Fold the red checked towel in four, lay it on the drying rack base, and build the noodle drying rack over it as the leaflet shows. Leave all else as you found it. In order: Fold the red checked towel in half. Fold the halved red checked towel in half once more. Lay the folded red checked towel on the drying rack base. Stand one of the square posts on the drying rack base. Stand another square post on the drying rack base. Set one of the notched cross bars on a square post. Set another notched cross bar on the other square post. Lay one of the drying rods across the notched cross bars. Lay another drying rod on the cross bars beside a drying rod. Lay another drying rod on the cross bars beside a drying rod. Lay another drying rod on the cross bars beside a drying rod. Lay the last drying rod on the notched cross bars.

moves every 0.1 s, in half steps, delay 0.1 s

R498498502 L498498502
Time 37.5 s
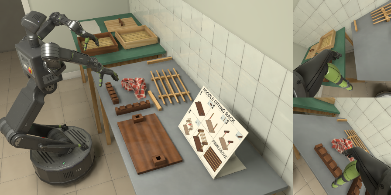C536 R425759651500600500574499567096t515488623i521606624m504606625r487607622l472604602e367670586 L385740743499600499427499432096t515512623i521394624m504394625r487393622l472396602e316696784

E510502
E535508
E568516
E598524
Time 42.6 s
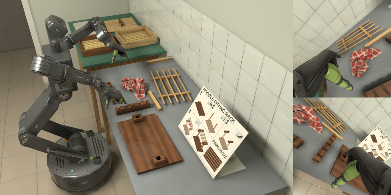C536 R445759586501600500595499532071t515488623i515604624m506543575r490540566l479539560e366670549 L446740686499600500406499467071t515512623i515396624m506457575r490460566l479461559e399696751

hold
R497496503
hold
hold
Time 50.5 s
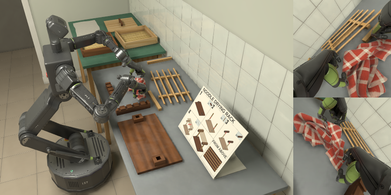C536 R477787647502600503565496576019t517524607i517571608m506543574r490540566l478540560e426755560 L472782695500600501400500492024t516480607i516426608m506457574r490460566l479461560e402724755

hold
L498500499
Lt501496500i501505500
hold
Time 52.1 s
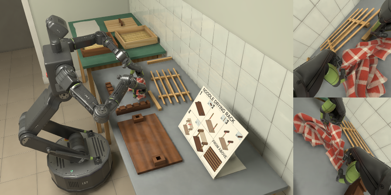C536 R477787647502600503565496576019t517524607i517571608m506543574r490540566l478540560e426755560 L472785695500600500400500492002t518467607i519444608m506457574r490460566l479461560e402725755

Lt500496500i500505499
Lt500497500i500504499
Lt500496500
Lt500495499i501504498
Lt500497498i501504497m500500499l500500499
Lt501494496i502507495m500500497r500500497l500500498
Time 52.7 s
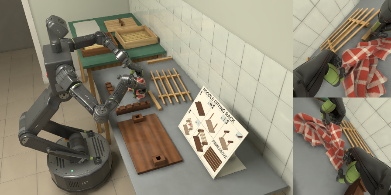C536 R477787647502600503565496576019t517524607i517571608m506543574r490540566l478540560e426755560 L472785695500600500400500492000t517463607i519448609m506457574r490460566l479461560e402725755

Lt501491495i502509494l501500497
L497494501i501509494m500500497r500500497
L497488501m500500497r500500497l501499497
L497478501m500500497r500500497e499482502
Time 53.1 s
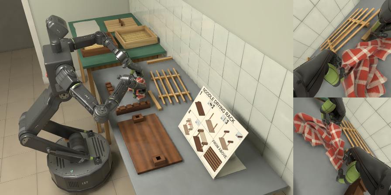C536 R477787647502600503565496576019t517524607i517571608m506543574r490540566l478540560e426755560 L472785695500600500400500492000t518463606i519449608m506457572r490460563l479461557e402725755

L497470501m500500497r500500497l500500498
L497468501m500500497r500500497l500500498
L497472501m500500497l500500498
L499476502m500500497r500499498l500499498
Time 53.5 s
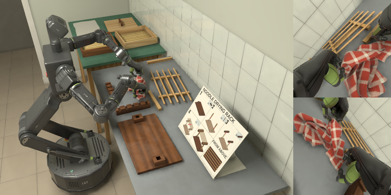C536 R477787647502600503565496576019t517524607i517571608m506543574r490540566l478540560e426755560 L472780695500600500400500492000t518463606i519449608m506457567r490460559l479460554e402722755

L499482502m500500497l500499498
L497490501m500499498r500499499
Lr499499499l500499499
Lm500499499
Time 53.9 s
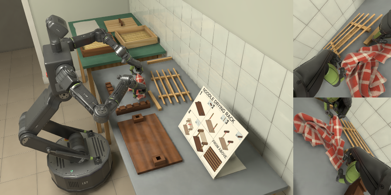C536 R477787647502600503565496576019t517524607i517571608m506543574r490540566l478540560e426755560 L472776695500600500400500492000t518463606i519449608m506456564r490459557l478459552e402720755

Lr500499499
R497500501 Lr500499499
R498514499 Lr500499499
R496528499
R496536499
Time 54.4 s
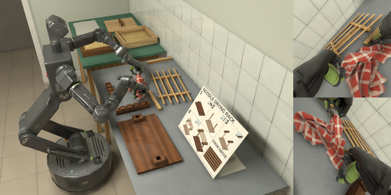C536 R477789646502600503565496576019t517524607i517571608m506543574r490540566l478540560e426755560 L472776695500600500400500492000t518463606i519449608m506455563r490458556l478458551e402720755

R496534499
R496522501
R496510501
hold
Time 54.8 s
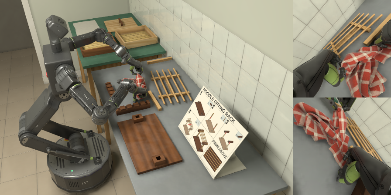C536 R476795646503600503565496576018t516524606i517571607m506543575r490540566l478540560e424757560 L472776695500600500400500492000t518463606i519449608m506455563r490457556l478458551e402720755

Ri499500500
Ri499500501
R497502501t501499501
hold
Rt501504501i500495501
R497502501t501505500 L497498501
Ri501495500
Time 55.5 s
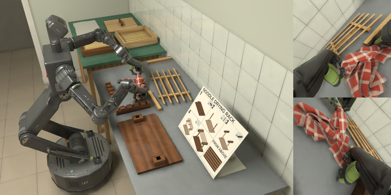C536 R476795646503600503565496576016t517525606i517568608m506543574r490540566l478540560e424757560 L472776695500600500400500492000t518463606i519449608m506455563r490457556l478458551e402720755

Ri501495500
R496500499i500495500
Rt500502500i500496500
R497502501t500503500i500496500
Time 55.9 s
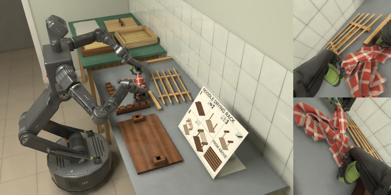C536 R476795646503600503565496576009t517529606i518562607m506543574r490540566l478540560e424757560 L472776695500600500400500492000t518463606i519449608m506455563r490457556l478458551e402720755

Rt500504500i500496501
Rt500504500i500496501
Rt500504500i500496501
Rt500504500i500495500
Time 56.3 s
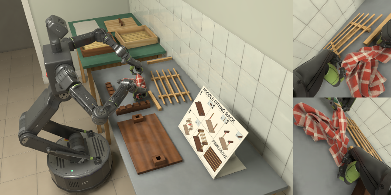C536 R476795646503600503565496576004t517532606i518558608m506543574r490540566l478540560e424757560 L472776695500600500400500492000t518463606i519449608m506455563r490457556l478458551e402720755

R496502499t500504500i500501500
hold
Rt500500499i500498499
Rt501502498i501494498m500500497r500501498l501500498
Rt501505497i502491497r500500497
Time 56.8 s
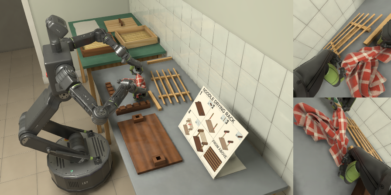C536 R476795646503600503565496576000t517536606i518558607m506543574r490540566l478540560e424757560 L472776695500600500400500492000t518463606i519449608m506455563r490457556l478458551e402720755

R497500501m500500497r500500497l501500497
Rt501505498i501495498m500500497r500500497
Rt500504499i500496499m500500497r500500497l500500498
Rm500500497r500500497l500500498
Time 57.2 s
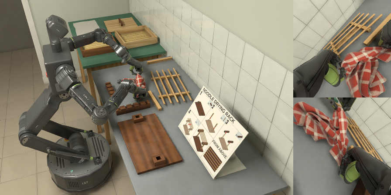C536 R476795646502600503565496576000t518539604i520550605m506543570r490540562l479540556e424758560 L472776695500600500400500492000t518463606i519449608m506455563r490457556l478458551e402720755

Rt500505498m500500497r500500497l500500498
Rt501506498i501495498m500500497r500501497l500501498
Rm500500497l500501498
R497492501m500500497r500501498l500501498 L497492501
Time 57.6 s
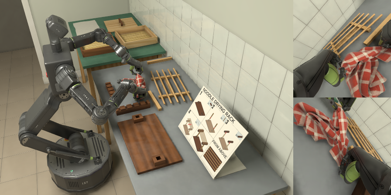C536 R476795646502600503565496576000t518539605i520550606m506543566r490540559l479540554e424757560 L472776695500600500400500492000t518463606i519449608m506455563r490457556l478458551e402720755

R497484501t501506497i501494497m500501498l500501498 L497482501
R497468501t501507497r499501499 L497468501
R497454501501498498500m500501499r499501499 L495454502
R492442504501496498500r500501499 L487444506501502498500
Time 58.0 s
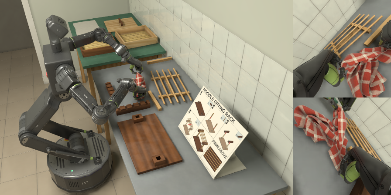C536 R476792646502600503565496576000t518540605i520550607m506544563r490541557l478541551e425756560 L472773695500600500400500492000t518463606i519449608m506455563r490457556l478458551e402719756

R490456505r500501499 L487460508
Ri501493496r500501499
hold
Ri501494497
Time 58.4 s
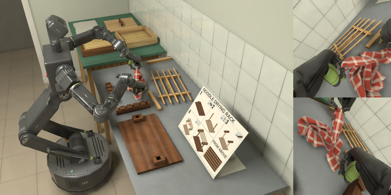C536 R475784647503600503564496577000t518540606i520550607m506545563r490543556l478542551e426754560 L470765696501600501400501493000t518463606i519449608m506455563r490457556l478458551e400715757

Rt500502499i499500499m500501498r500501499l500501499 L497498501
Rt500501499i498501500m500500501r500500501l500500501
Rm500499503r500499503l501499502
R497496501m500499505l501498503
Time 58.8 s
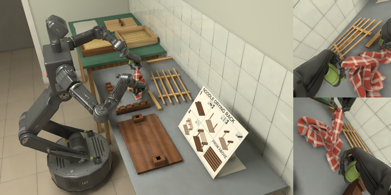C536 R475784647503600503564496577000t517540606i522550607m506545562r490543555l478542551e426754560 L470766696501600501400501493000t518463606i519449608m506455563r490457556l478458551e400715757

Rt500501499
R497500501t500496501i500505501m500500504r500500502
R496504501t499488501i498515501m500500505r500500504l500500502
R493506502t499483501i497521500m500500506r500499504l500499505
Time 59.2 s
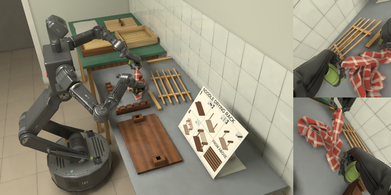C536 R475784647503600503564496577000t517539606i520552607m506544567r490542559l479540554e426754560 L470765696501600501400501493000t518463606i519449608m506455563r490457556l478458551e400715757

R491510501500502500500m500500505r500500504
R491514501t500492500r500500502l501499504
R491516501t500498500i499501500r500500502
R491514501i499500500
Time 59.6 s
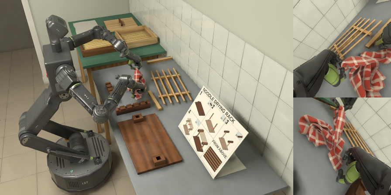C536 R474787647503600503565496576022t516522607i517573608m506544574r490541564l479539559e425755559 L470765696501600501400501493000t518463606i519449608m506455563r490457556l478458551e400715757

R493512502500502500500r500499501
R495508502r500499501
R495504502
hold
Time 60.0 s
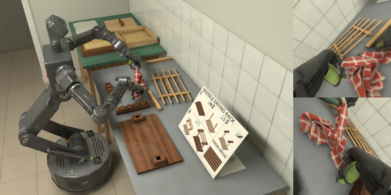C536 R473790647503600503565496576022t516522607i517573608m506544574r490541565l479539560e424756559 L470765696501600501400501493000t518463606i519449608m506455563r490457556l478458551e400715757

hold
hold
R497508501
R497526501
R497528501
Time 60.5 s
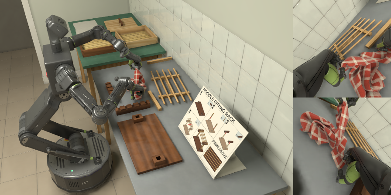C536 R473791647503600503565496576022t516522607i517573608m506544574r490540566l479539560e424756559 L470765696501600501400501493000t518463606i519449608m506455563r490457556l478458551e400715757

R497516501
R497506501
hold
hold
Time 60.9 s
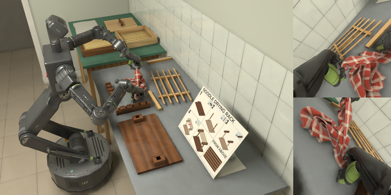C536 R473795647503600504565495576022t516522606i517572607m506544574r490540566l479539560e423758559 L470765696501600501400501493000t518463606i519449608m506455563r490457556l478458551e400715757

hold
Rt501500500i500500501
Rt501501500i500499501
Rt501505500i500496501
Ri501495500
hold
Ri500496500
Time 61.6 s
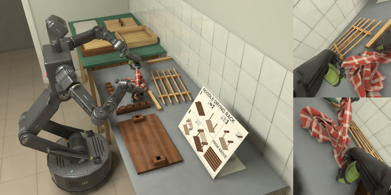C536 R473795647503600504565495576017t517525606i517569607m506544574r490540566l479539560e423758559 L470765696501600501400501493000t518463606i519449608m506455563r490457556l478458551e401715757

Rt500501500i500496501
Rt500502500i500496501
Rt500503500i500496501
Rt500504500i500496501
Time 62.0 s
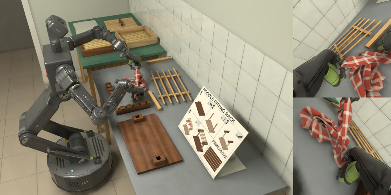C536 R473795647503600504565495576012t517527606i518565607m506544574r490540566l479539560e423758559 L470765696501600501400501493000t518463606i519449608m506455563r490457556l478458551e401715757

Ri500496501
Rt500503500i500496501
Rt500503500i500496501
Rt500503500i500496501
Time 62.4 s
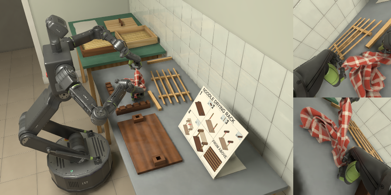C536 R473795647503600504565495576006t517531606i518560607m506544574r490540566l479539560e423758559 L470765696501600501400501493000t518463606i519449608m506455563r490457556l478458551e401715757

R496504501t500501500i500496501
Rt500497500i500496501
Ri500496501
R496504499i500496501
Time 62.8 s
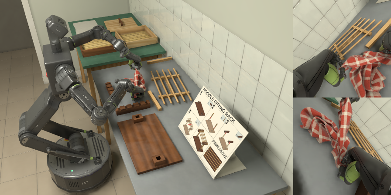C536 R473795648503600504565495576002t517533606i519556607m506544574r490540566l479539560e423758559 L470765696501600501400501493000t518463606i519449608m506455563r490457556l478458551e401715757

Ri500496501
R498504499i500497500
Ri501497500
Rt501501500i500501501
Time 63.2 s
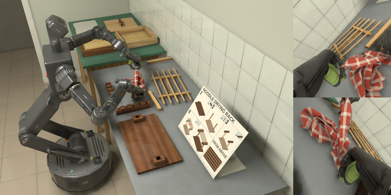C536 R473795648503600504565495576002t517530606i519551607m506544574r490540566l479539560e423758559 L470765696501600501400501493000t518463606i519449608m506455563r490457556l478458551e401715757

Rt501504499i500499500m500500499r500500499l500501499
Rt501507497i500496498m500500497r500500497l500500497
Rt501508497i501494497
Rt500507497i501494497m500500497r500500497l501500497
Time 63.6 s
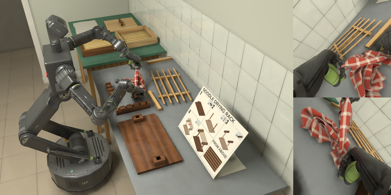C536 R473795648503600504565495576000t518534605i520549606m506544572r490540564l479539558e423758560 L470765696501600501400501493000t518463606i519449608m506455563r490457556l478458551e401715757

Rt500507497i501493497m500500497r500500497
Rm500500497r500500497l501501498
Ri501492496m500500497r500500497l500500498
Rm500500497l500500498
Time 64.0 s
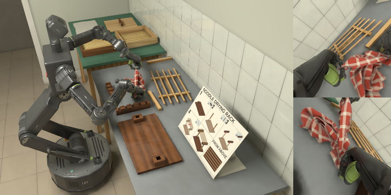C536 R473795648503600504565495576000t518535606i521549606m506544568r490540560l479540555e423758560 L470765696501600501400501493000t518463606i519449608m506455563r490457556l478458551e401715757

Rm500500497r500501497l500500498
Rm500500497l500501498
Rt501507497m500500497
Rm500501498r499501499l500501499
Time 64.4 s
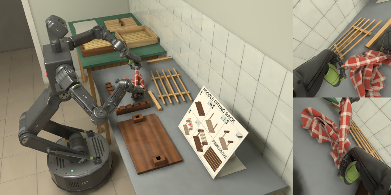C536 R473795648503600504565495576000t518535606i520549606m507544565r491541557l479540552e423758560 L470765696501600501400501493000t518463606i519449608m506455563r490457556l478458551e401715757

R498500499l500501499 L497494501
R498494499r499501499 L497488501
R498482499r500501499l500501499 L497476501
R498464499r500501499 L497464501
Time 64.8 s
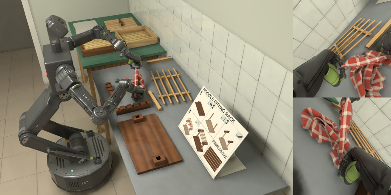C536 R473795648503600504565496576000t518535606i520549607m507545563r490542557l478541551e423758560 L470765696501600501400501493000t518463606i519449608m506455563r490457556l478458551e400715757

R493448502501498498500t501508496 L492450504501500498500
R488434504499496496500 L484440509501502496500
R482424511498492493500 L471434516500502494500
R475414517499488491500 L461432522501504492500e469466529
